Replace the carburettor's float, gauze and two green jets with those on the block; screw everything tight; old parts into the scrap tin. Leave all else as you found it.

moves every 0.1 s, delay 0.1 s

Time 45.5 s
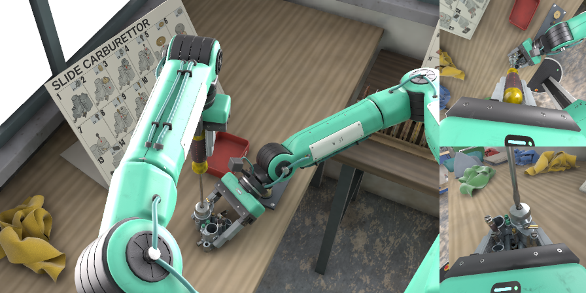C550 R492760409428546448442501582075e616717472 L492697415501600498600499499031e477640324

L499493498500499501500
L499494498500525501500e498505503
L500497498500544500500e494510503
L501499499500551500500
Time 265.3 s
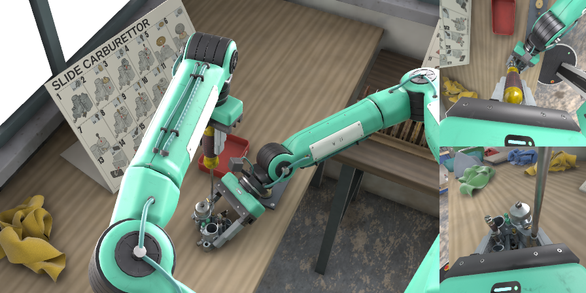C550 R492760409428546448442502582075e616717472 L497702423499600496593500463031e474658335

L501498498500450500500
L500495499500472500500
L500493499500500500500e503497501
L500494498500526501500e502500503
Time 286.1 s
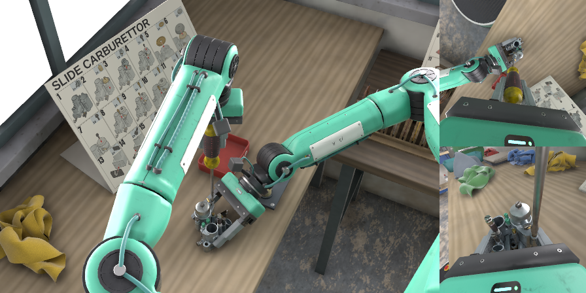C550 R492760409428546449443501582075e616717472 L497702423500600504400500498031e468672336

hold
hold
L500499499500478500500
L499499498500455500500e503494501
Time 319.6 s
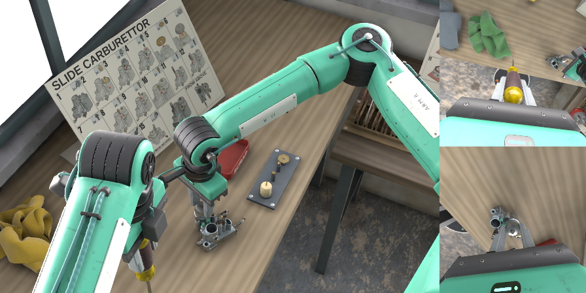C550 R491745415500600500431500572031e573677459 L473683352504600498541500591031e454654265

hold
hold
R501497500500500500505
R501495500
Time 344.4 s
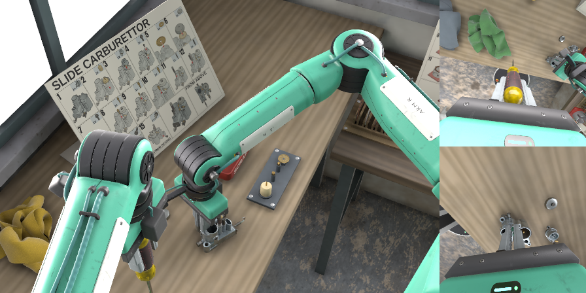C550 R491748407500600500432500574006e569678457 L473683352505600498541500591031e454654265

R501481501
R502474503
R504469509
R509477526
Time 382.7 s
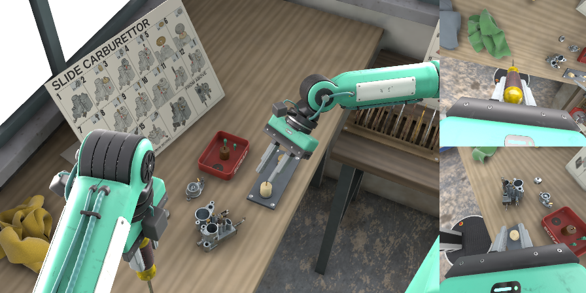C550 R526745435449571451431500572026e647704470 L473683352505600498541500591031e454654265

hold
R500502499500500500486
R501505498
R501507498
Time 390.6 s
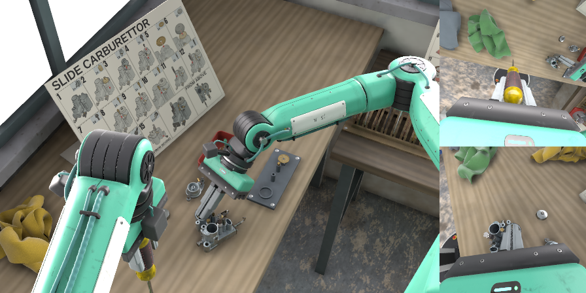C550 R490751413449571451431500572002e606709472 L473683352505600498541500591031e454654265

hold
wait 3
R501492499
R501486499
R500483500
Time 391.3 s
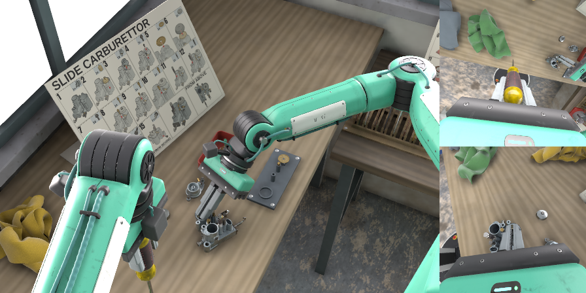C550 R490750413449571451431500572004e606708472 L473683352505600498541500591031e454654265

R501486499
R501492499
hold
hold
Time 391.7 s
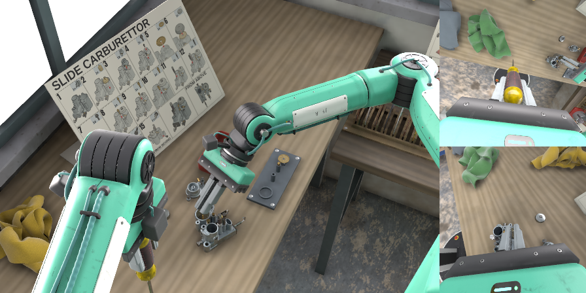C550 R490745413449571451431500572006e606706472 L473683352505600498541500591031e454654265

R502485500501500500508
R505473503502500499500
R517478513506500494500
R529490524510500489500
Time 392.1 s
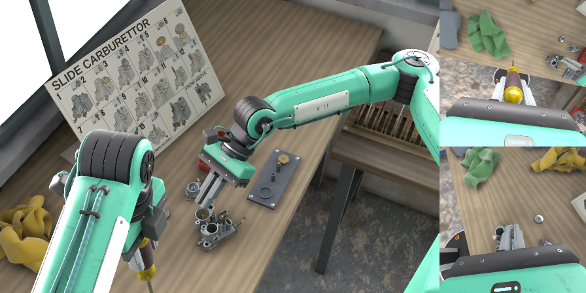C550 R492738415450573453431499572006e608702473 L473683352505600498541500591031e454654265

R536497530512500487500
R537501530513500487500e516480501
R537502530513500486500
R538501531513500486500
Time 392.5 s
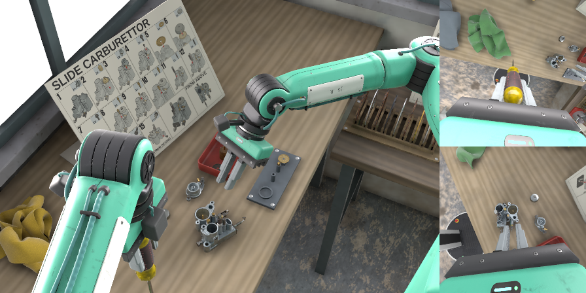C550 R507738427465588468431499572014e616694473 L473683352505600498541500591031e454654265

R538501531513500486500
R538501532513500486500
R538501531513500486500
R537502530513500486500e510489499
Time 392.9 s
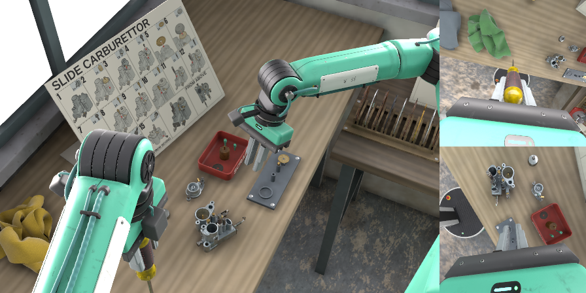C550 R522738441484597485431499572014e623690473 L473683352505600498541500591031e454654265

R532510526511500488500
R525519521509500491500
R515525512505500494500
R505523504
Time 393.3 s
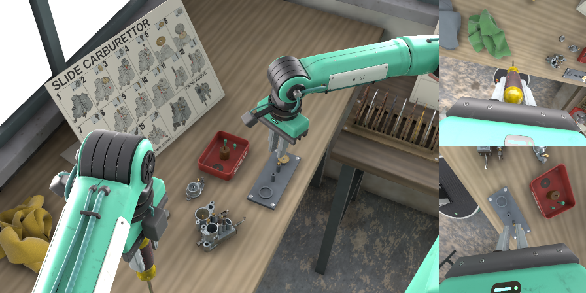C550 R535744452499600499431499572014e627690473 L473683352505600498541500591031e454654265

R501514500
hold
hold
R501499499
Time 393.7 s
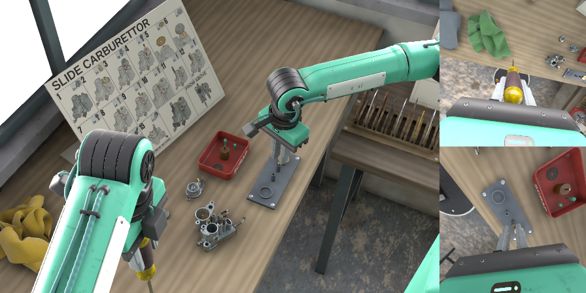C550 R535749452500600500431500572014e626691473 L473683352505600498541500591031e454653265

R500500499
R500506499501499500500
R500511500
R500511499
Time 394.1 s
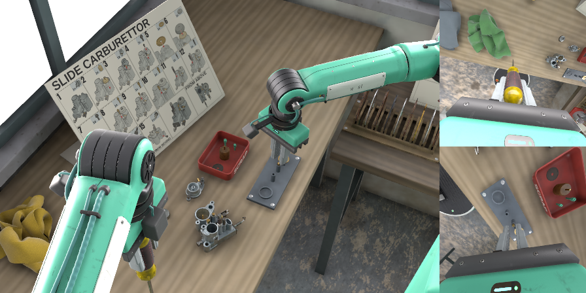C550 R535751452500600501430499572014e626692473 L473683352505600498541500591031e454653265

R500508499
R500505499
R500503499
hold
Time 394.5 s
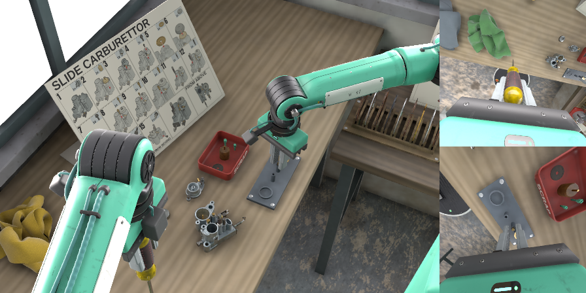C550 R535755452500600501430499572014e626693473 L473683352505600498541500591031e454653265

hold
hold
R501499500500500500486
hold
hold
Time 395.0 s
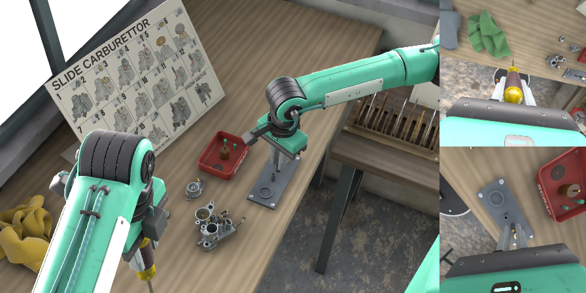C550 R535755452500600501430500572006e626693473 L473683352505600498541500591031e454653265

hold
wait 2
R501493499
R501487499
R501481499
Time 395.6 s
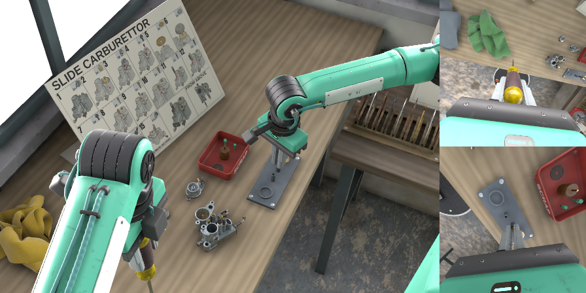C550 R535753452500600501430500572006e626692473 L473683352505600498541500591031e454653265

R500476499
R500467498e497486499
R497461495e494483499
R486469483e478486499
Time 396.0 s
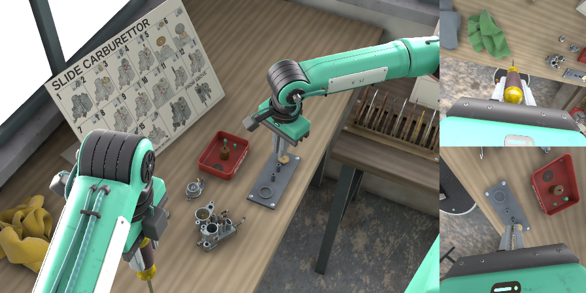C550 R534740451500600501431499572006e626687473 L473683352505600498541500591031e454654265

R473482471e462490499
R465493464e452492497
R464498461e451493495
R465499461
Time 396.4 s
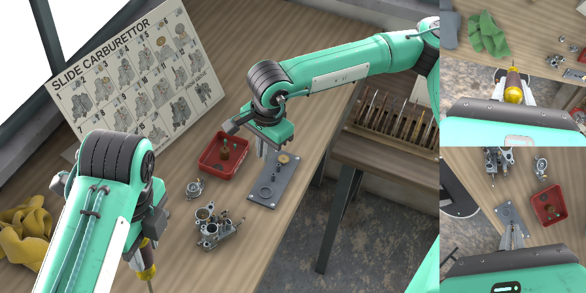C550 R521735437501600501430500572006e607683472 L473683352505600498541500591031e454653265

R465499461
R464500461
R464500461
R465499461e454496482
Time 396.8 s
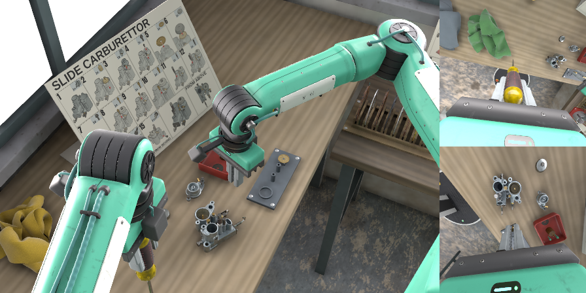C550 R505735421501600501430500572006e586682466 L473683352505600498541500591031e454653265

R466500462e455495479
R471508468
R478518476
R489524487
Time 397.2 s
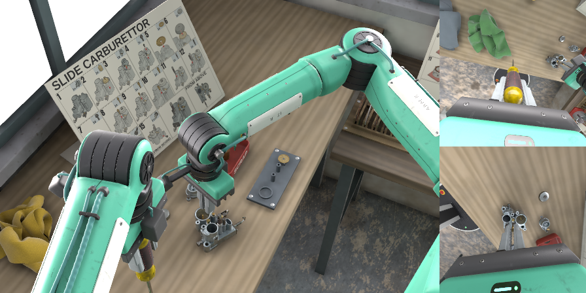C550 R492739407501600501431500572006e570682458 L473683352505600498541500591031e454654265

R497522496
R501514500
hold
hold
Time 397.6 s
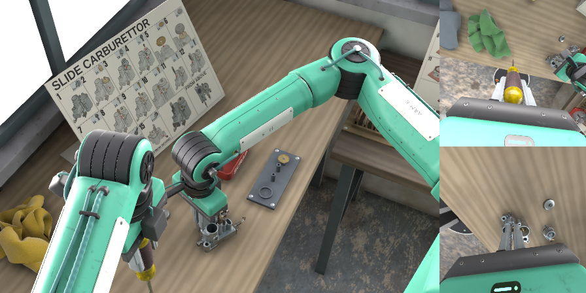C550 R491746406500600501430500572006e568685458 L473683352505600498541500591031e454654265

hold
R501500500
R501502501500501500500
R502503502500502500500
R502502501
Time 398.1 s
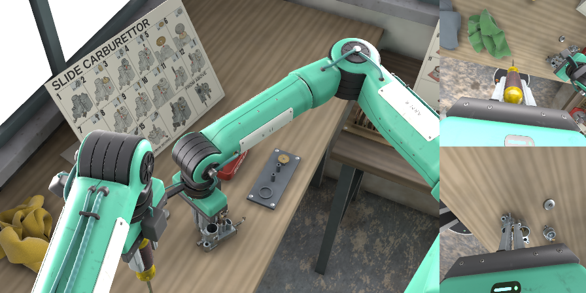C550 R491747406500600501432500573006e568686458 L473683352505600498541500591031e454654265

R502501500
R502501500
R502501501
R502501501
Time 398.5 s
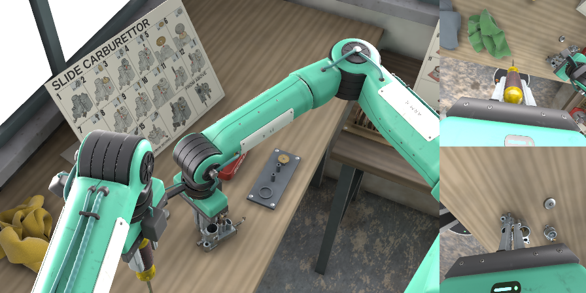C550 R491748407500600501432500573006e569686459 L473683352505600498541500591031e454654265

R501501500
R501502500
R501503500
R501503500
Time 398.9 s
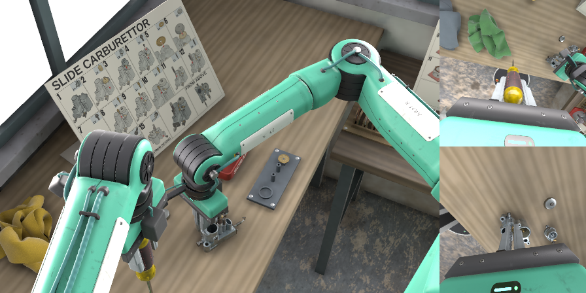C550 R491749407500600501432500573006e569687459 L473683352505600498541500591031e454654265

R501503499
R501502499
R501502500
R501502500
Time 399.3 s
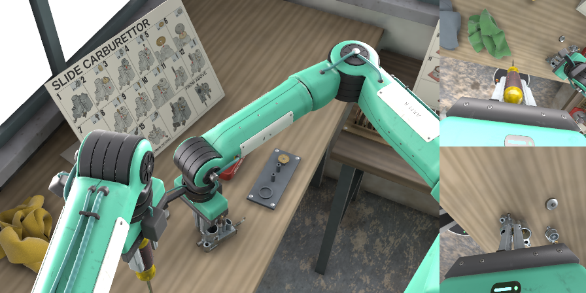C550 R491750407500600500432500573006e568688459 L473683352505600498541500591031e454654265

R501499500
hold
hold
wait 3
R501499500500500500510
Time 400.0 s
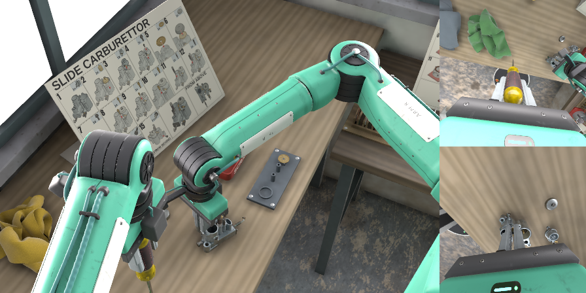C550 R491750407500600501432500573006e568688459 L473683352505600498541500591031e454654265

R501499500500500501508
hold
hold
hold
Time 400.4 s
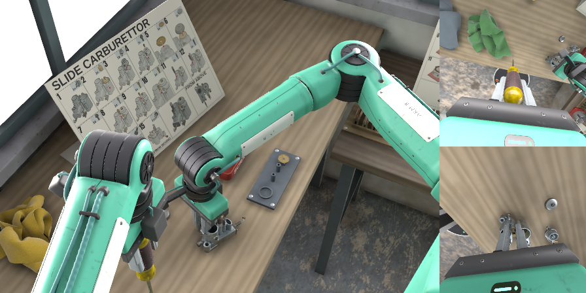C550 R491750407499600501432499573014e569688459 L473683352505600498541500591031e454654265

hold
R501486500500500500528
R501473502
R498471515
R495478530
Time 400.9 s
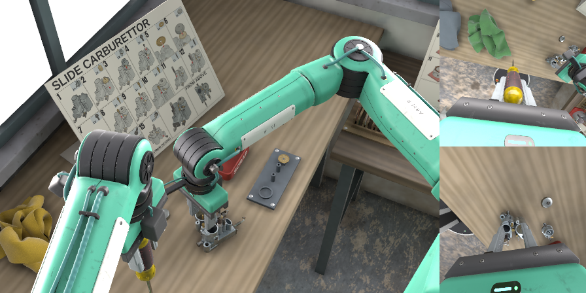C550 R491742409499600501432499573042e570684459 L473683352505600498541500591031e454654265

R493487543
R492496548
R492501550
R492504547500500500500
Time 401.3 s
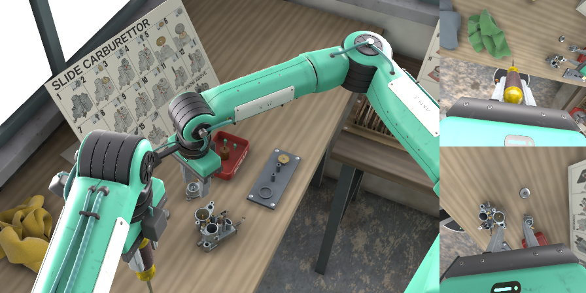C550 R487739429500600500432500573042e575684462 L473683352505600498541500591031e454654265

R495518532
R498533516
R500535505
R500526500
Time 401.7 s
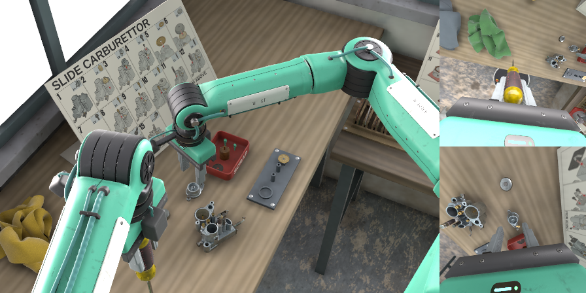C550 R485750439500600500432500573042e576691463 L473683352505600498541500591031e454654265

R501513499
hold
hold
R501499499
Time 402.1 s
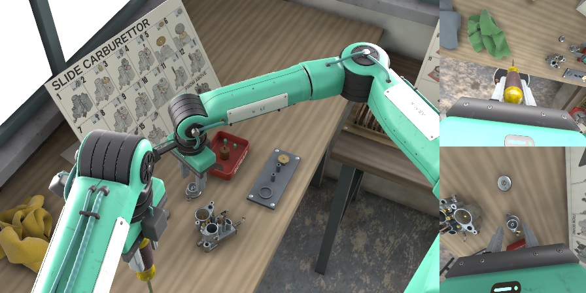C550 R485754438500600500432500573042e576692463 L473683352505600498541500591031e454654265

R501500499
R501506499
R501513499e495503498
R501513500e495503498
R500508500500501500500e498506499
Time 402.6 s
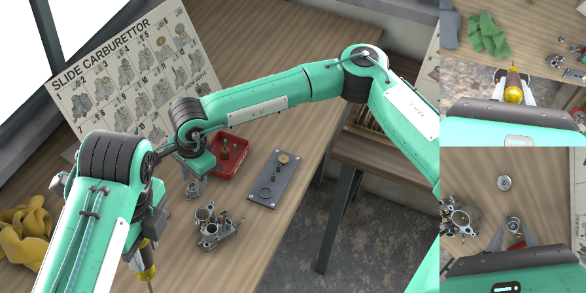C550 R485758438500600500432500573042e575693463 L473683352505600498541500591031e454654265

R501506499e498505499
R501505499500500500500e498503499
Re498503499
R501500500
